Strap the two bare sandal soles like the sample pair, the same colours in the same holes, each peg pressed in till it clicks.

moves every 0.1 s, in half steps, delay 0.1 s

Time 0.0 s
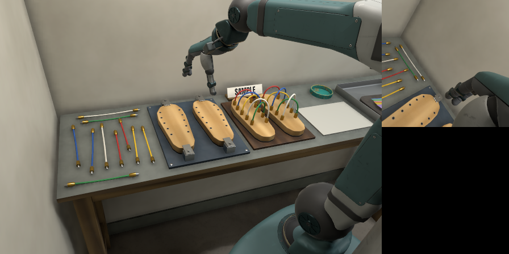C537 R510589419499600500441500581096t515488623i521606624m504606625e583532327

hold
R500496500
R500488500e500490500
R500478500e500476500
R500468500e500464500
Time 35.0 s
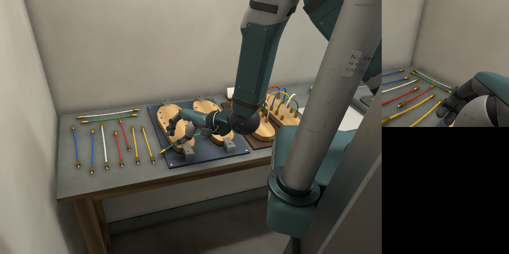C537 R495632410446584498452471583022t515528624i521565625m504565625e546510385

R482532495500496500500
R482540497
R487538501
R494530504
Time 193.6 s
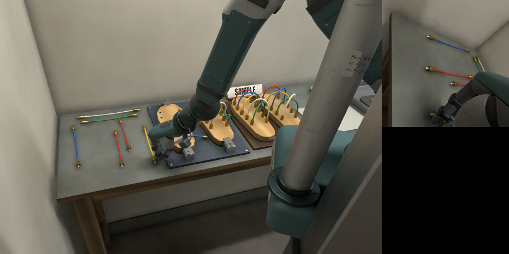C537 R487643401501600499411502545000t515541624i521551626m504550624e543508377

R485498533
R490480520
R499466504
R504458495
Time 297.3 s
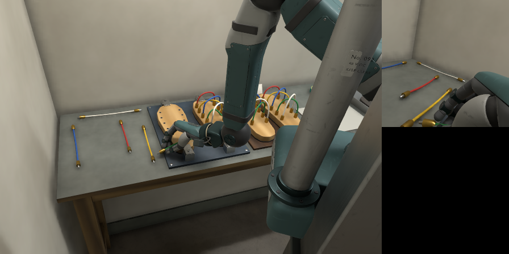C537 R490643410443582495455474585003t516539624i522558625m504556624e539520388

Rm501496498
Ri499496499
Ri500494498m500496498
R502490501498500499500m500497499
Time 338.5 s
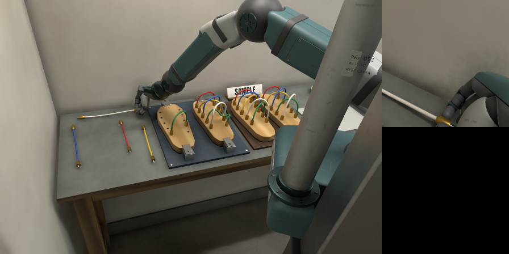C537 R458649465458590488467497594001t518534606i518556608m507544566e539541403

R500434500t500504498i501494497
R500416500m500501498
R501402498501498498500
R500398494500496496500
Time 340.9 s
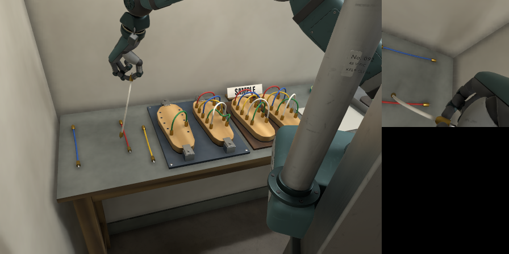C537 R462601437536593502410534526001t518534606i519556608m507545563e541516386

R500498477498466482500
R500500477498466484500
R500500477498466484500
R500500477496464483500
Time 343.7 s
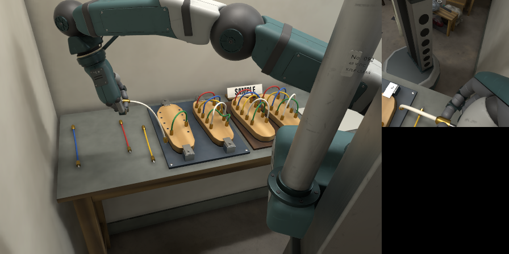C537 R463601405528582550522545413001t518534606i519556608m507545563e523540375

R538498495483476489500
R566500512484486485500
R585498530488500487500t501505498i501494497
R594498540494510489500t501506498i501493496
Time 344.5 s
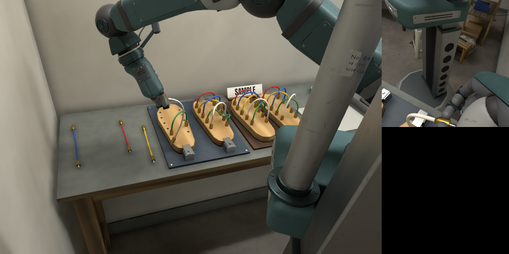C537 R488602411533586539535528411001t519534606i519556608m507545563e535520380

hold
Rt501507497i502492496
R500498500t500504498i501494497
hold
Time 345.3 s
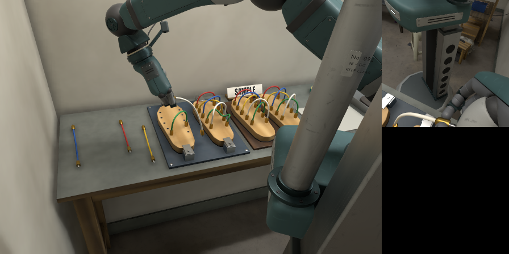C537 R493601413535586538533527409001t519534606i519556608m507545563e536518381

hold
R538500517502508501500
R573504532502516501500
R571526532500514500500
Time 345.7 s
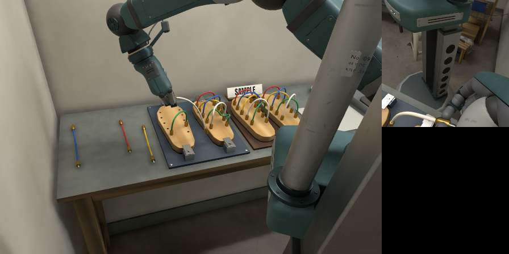C537 R495601414536586538531527409001t519534606i519556608m507545563e538517381

R537556516500508500500t501506497i502493496
R489578496501498498500t501507497i502492495
R458584480500492500500t501504498i501494497
R446588473500488500500
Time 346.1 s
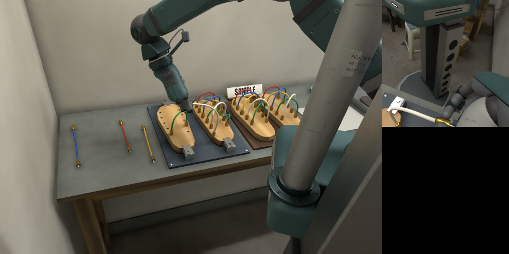C537 R505609418538586535524528407001t519534606i519556608m507545563e540517385

R444588474500488500500t500506497i500493496
R450586479499490502500t500507497i501493496
R458582482499490502500t501508496i502492495
R467572485t501509496i502491495
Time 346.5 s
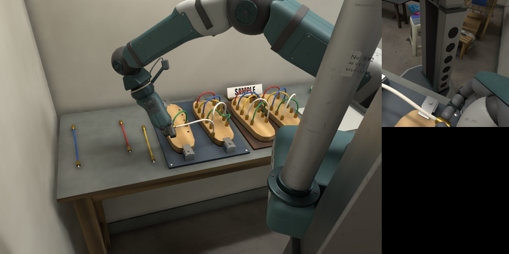C537 R492629413536585538532527409001t519534606i519555608m507545563e529532384

R475562488501494503500t501510495i502490494
R481550493t500511495i501489494
R487536495t500509496i501491495
R493520497500498500500t500508496i500492495
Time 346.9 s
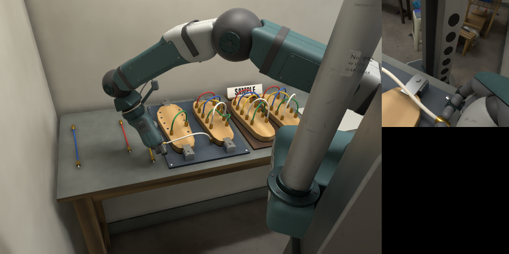C537 R486643410533586540536527411001t519534606i521555608m507545563e524545383

Rt501505498i497495496
hold
Ri500495497
hold
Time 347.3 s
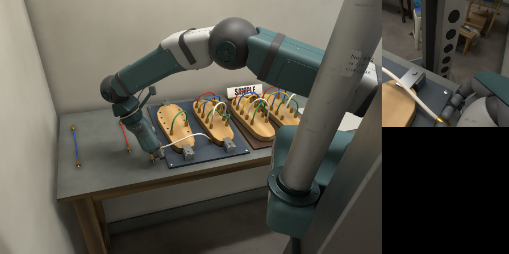C537 R485645410533586540537527411001t519534607i519555608m507545563e524548382

Rt500502499i500498499
Rt500499500i501500500
Rt500498500i500502500
Rt500495501i500504500
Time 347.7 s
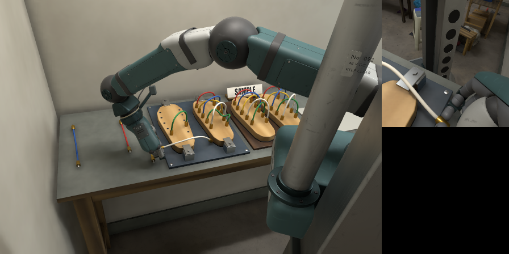C537 R485645410533586540537527411002t519534607i519556609m507545563e524548383

Rt499493500i499511500m500499503
Rt499496499i499509499m500498507
Rt499499499m500498508
Rm500499507
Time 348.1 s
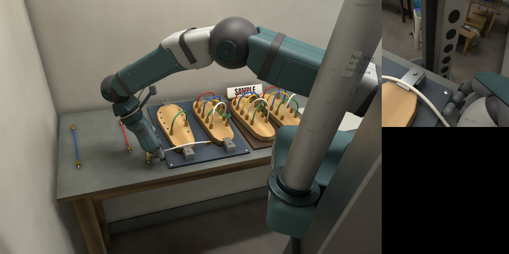C537 R485645410533586540537527411012t518527607i518564608m507544565e524548383

R499490497m500500505
R495476496
R496460494506504502500
R498448495511512504500
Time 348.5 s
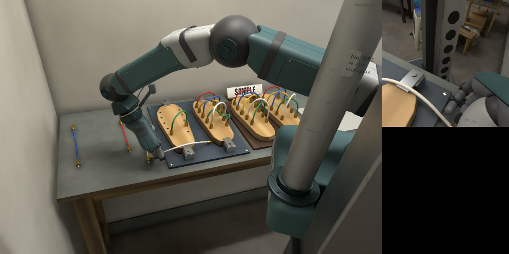C537 R485643409533585540537527411012t518528606i518566607m507543573e524546382

R500444500515522506500m500501501
R503448503519526507500
R505454504518526513500
R506462502520524521500
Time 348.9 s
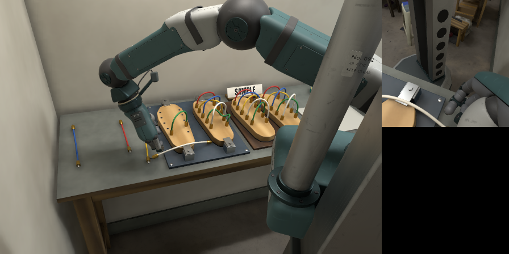C537 R485632409535583544524538410012t518528606i518566607m507544574e527535381

R506468502518518526500
R506476500517514528500
R504480500516512530500
R504484500516510532500
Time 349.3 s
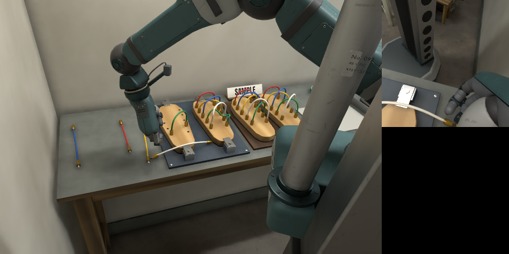C537 R485626410528582551504552415012t518528606i518566607m507544574e534520378

R504484500515508534500
R504484500515508534500
R503484499515510534500
R503486497513510533500
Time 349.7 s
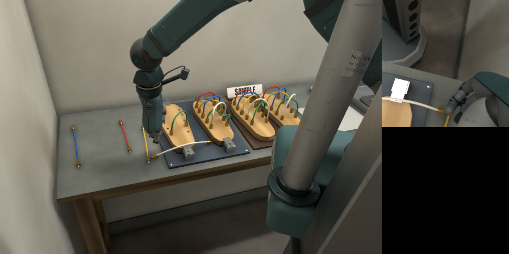C537 R486622410513580559485560421012t518528606i518566607m507544574e542507374

R503490497510506525500
hold
R500498500501500503500
hold
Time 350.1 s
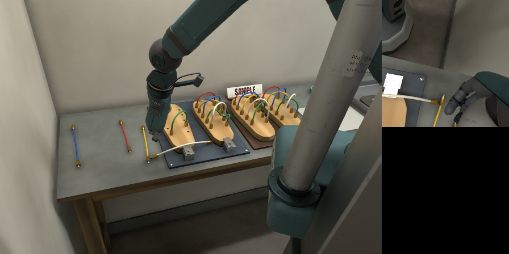C537 R486620409502577564471562427012t518528606i518566607m507544574e548501372

hold
hold
hold
R498502499
hold
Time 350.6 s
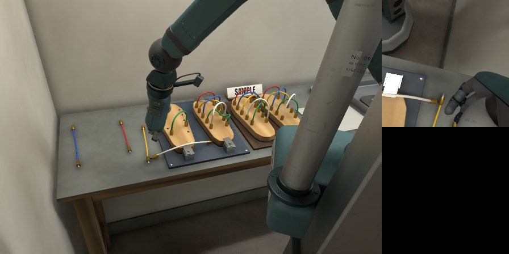C537 R486620410502577564471562427012t518528606i518566607m507544574e548501372

R501502498
hold
hold
R494506498500514506500t500499500
R491512495499528515500
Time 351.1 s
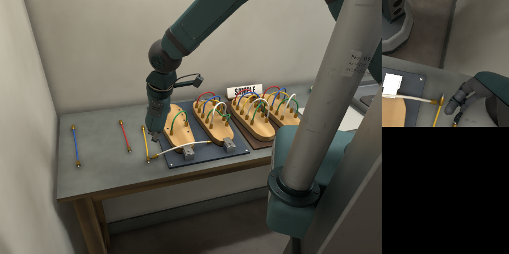C537 R486621409502577564471562427012t518528606i518566607m507544574e548501372

R490516492499534519500
R488514491499534519500
R488514491497534518500
R488516491497532520500
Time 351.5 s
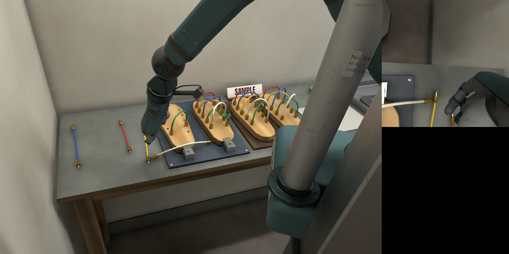C537 R484624408507578562449557435013t518527606i518566607m507544574e547502371

R490516492497532520500
R490514492495532519500
R490514492493532519500
R488514491492532521500
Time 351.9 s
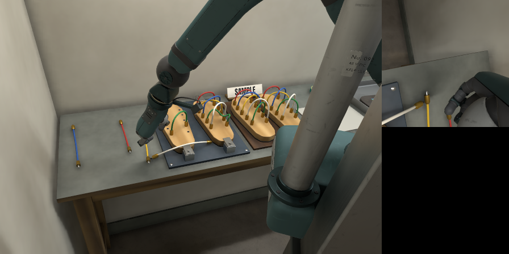C537 R482627407510581558428546448013t518527606i518566607m507544574e547502371

R491516490492532521500
R490514492491530522500
R490514492491530522500
R492514493490530522500
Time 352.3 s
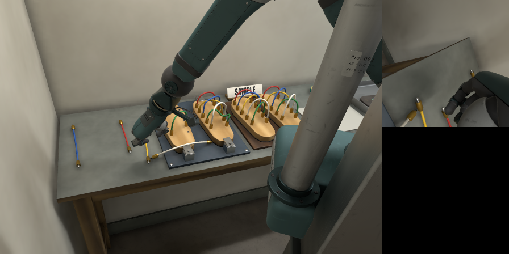C537 R479630405511586550412532465013t518527606i518566607m507544574e545503371

R492514493488530521500
R492516493488528521500
R491518495487528523500
R493522495488526521500
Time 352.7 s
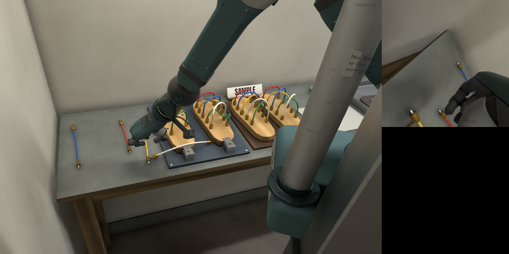C537 R477633403507591541403515483013t518527606i518566607m507544574e544505372

R496532500492518516500
R497540503495510509500
R499530504
R499512502499502502500
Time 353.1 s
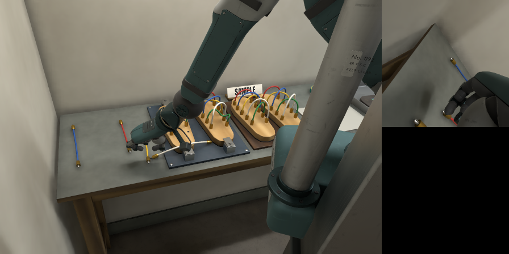C537 R476640403502594534400503496013t518527606i518566607m507544574e540509374

hold
hold
R501514503
R500530504
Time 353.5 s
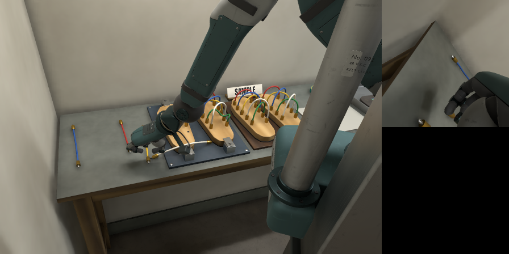C537 R476641403501594534400502497013t518527606i518566607m507544574e539511374

R502538507
R502538507500502500500
R500530506
R500524504
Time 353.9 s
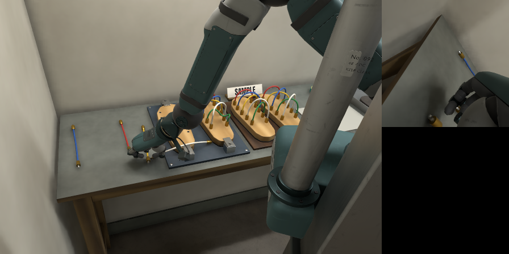C537 R476648404502594534400503498013t518527606i518566607m507544574e536516376

hold
hold
Ri499501501
hold
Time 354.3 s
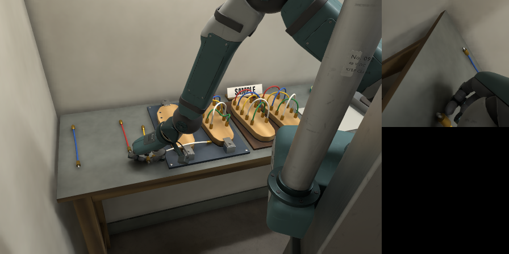C537 R476651405502594534400503498013t518527606i518566607m507544574e534518377

Rt500505500i500496501
hold
Ri501495500
Ri501495500
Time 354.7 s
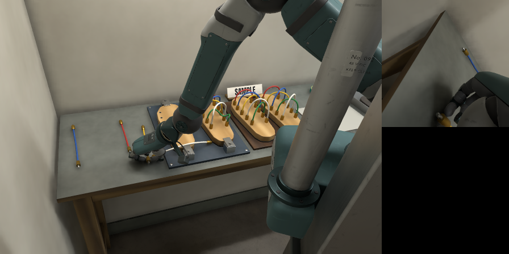C537 R476651405502594534400502498008t518531606i518563608m507544574e535518377

Rt500502500i501495500
Ri500495500
Rt500503500i500495500
Rt500499500i500499500
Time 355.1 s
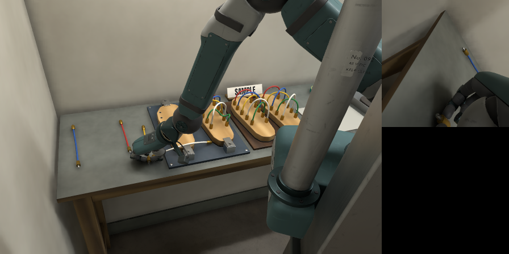C537 R476651405502594534400502498003t518533607i518558608m507544574e534518377

Rt500501499i500498499m500500499
Rt501503497i501497497m500500497
Rt501505497i501496497
Rt500505498i501495498m500500497
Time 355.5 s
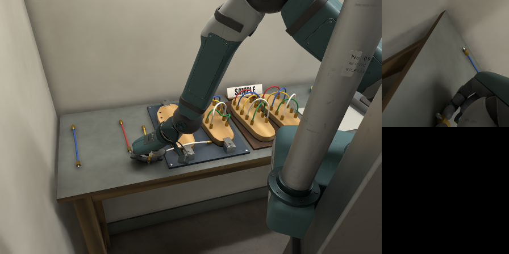C537 R476651405502594534400503498002t518534605i519557607m507544573e534518377

Rt500503499m500500497
Rt499501500i500497499m500500497
Rm500500497
Rm500500497
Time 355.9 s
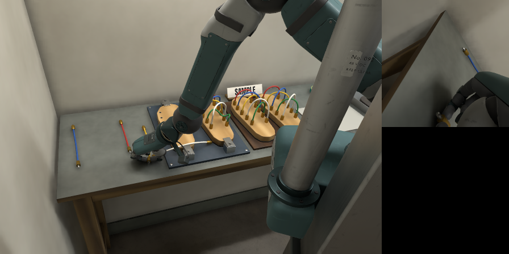C537 R476651405502594534400503498001t518534606i518557608m507544569e534518377

R500494500
R500486500
R500482500
R500482500
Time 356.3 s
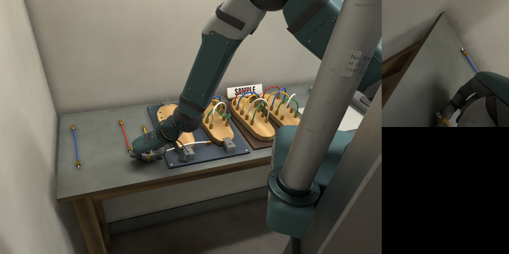C537 R476650405502594534400503498001t518534606i518557608m507544567e535517377

R500488500
hold
hold
hold
R502480501t500503499i501495498
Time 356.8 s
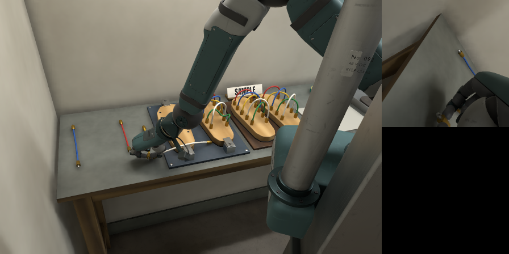C537 R476648405502594534400503498001t518534606i518557608m507544567e536515377

R502458501m500500498
R502434501t500504499i501494497
R500418500m500501497
R500404500498502499500
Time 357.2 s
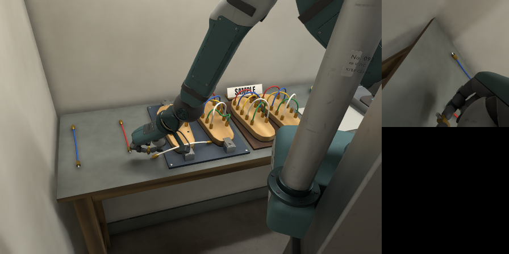C537 R476640405502594534400502498001t518534606i519557608m507544565e540510375

R498394499497502497500
R494392500490508492500
R486396497483514489500t500506497
R482408497478520485500t500505498
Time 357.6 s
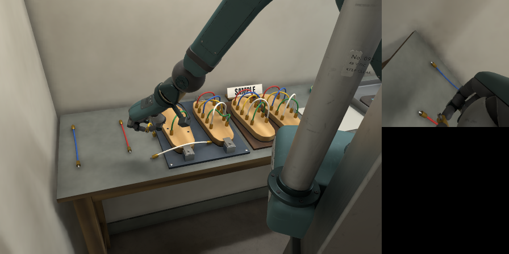C537 R476619404504595531400505500002t518534607i518556608m507545563e552497370

R482424497477522482500
R484446498476524480500
R484468498477524481500
R486486497477526481500
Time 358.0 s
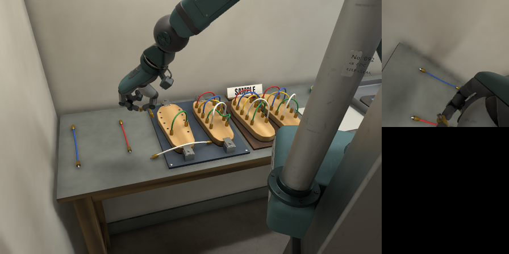C537 R473603403519597513402517514002t518534607i518556608m507545563e556494367

R488494498480526479500
R488498498480526479500
R488500498483526478500
R488500498484528479500
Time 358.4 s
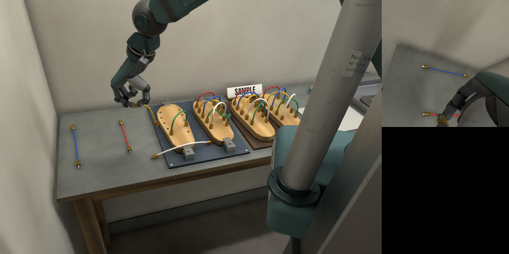C537 R471601402534594494410534528002t518534607i518556608m507545563e551498370

R490500498484528479500
R490502498487528478500
R490502498488526476500
R488502498488528476500
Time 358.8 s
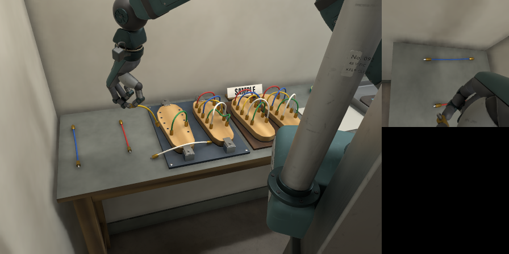C537 R469601400544586476423551540002t518534607i518556608m507545563e544505373

R489500496490528477500
R493500497490528475500
R502502501492528476500
R524502511493528478500
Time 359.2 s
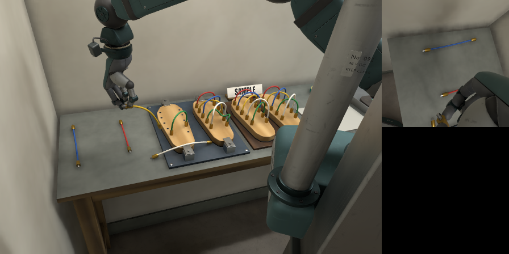C537 R467601399552575460442566548002t517534607i518556608m507545563e536515376

R551500524496528483500
R577498534497524490500
R594498540500520496500
R599500542499520497500t500506497i501493496
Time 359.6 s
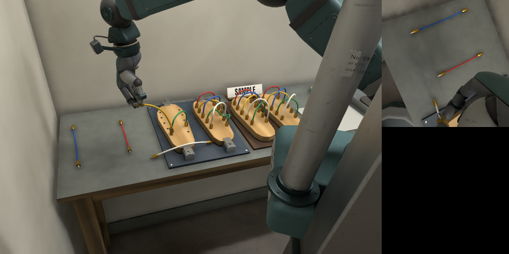C537 R476601403552567447461574555002t517534607i518556608m507545563e538515379

R601500543500520500500t501507497i502492496
R599500542500520500500t501509496i502491495
R595504538500520500500t501510495i502490494
R569528527500514500500t501511495
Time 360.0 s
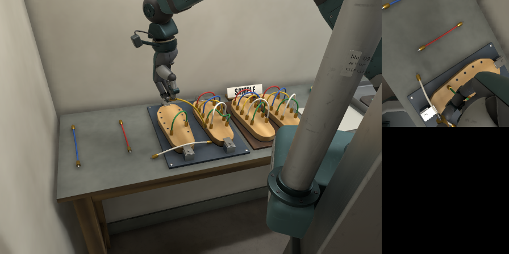C537 R497601412544567440470574560002t518534607i519556608m507545563e551504383

R534556513500508500500t501511494i502489493
R490576494500498500500
R457586479500490500500t501508496i502492495m500500499
R442588473500486500500t501505498i501495497
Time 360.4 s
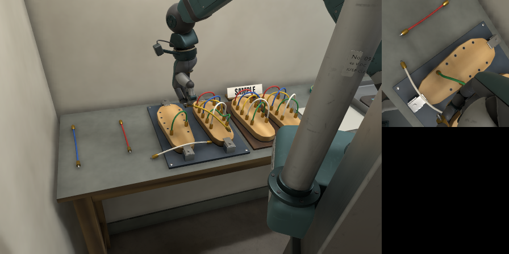C537 R505610415540567437474574562002t518534607i519556608m507545563e553504386

R442588473500488500500t501506497i501494496
R448586478500490500500t501507496i501493495
R458582482502492501500t500509496i501492495
R467572485501492503500t501510495i502491494
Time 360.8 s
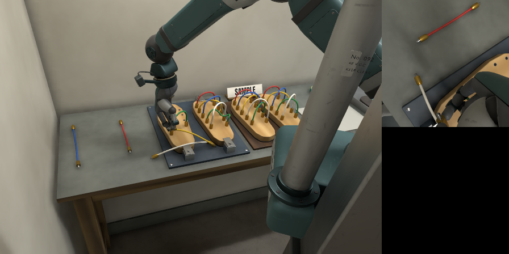C537 R494629410546566440469575559002t518534607i519556608m507545562e541518388

R475560488t500511494i502490494
R480548490502496501500t501510495i502491495
R485538494t500506497i501494497
R493520497t500505497i501495497
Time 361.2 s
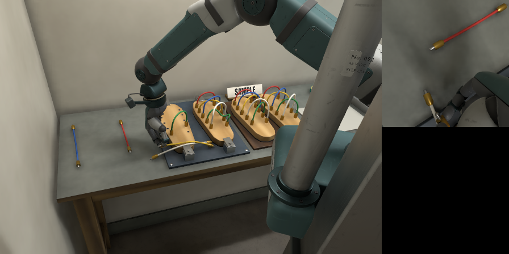C537 R488642408548566443467574558002t518534607i519556608m507545562e534528388

R498506499500500500500
hold
hold
Rt500505498i501496498
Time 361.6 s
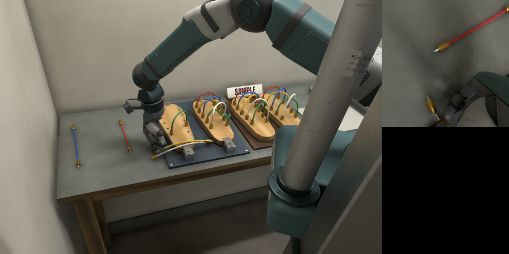C537 R487645407548566443466574558002t518534607i519556608m507545562e533531388

Rt500502499i500498499
Rt500499500i500501500
Rt500497500i500503500
Rt500495500i500505500
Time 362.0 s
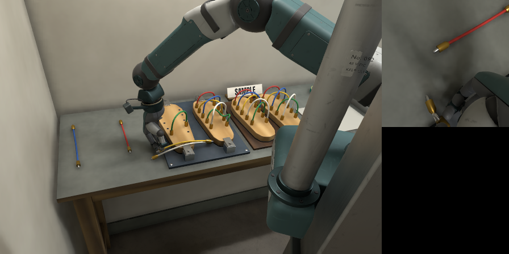C537 R487645407548567443466574558002t518534607i519556608m507545562e533531388

Rt500494500i499509500m500499504
Rt500497500i499507500m500499506
Rt499499500
Rm499500506
